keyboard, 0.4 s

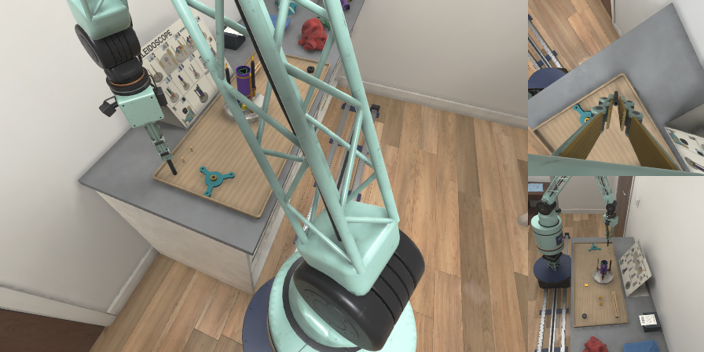R -308 596 510, 0 100 0, -46 0 89, 13. Base. Camera 718, 0 82 57, 100 0 0

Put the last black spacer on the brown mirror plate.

> d1 r45 x5
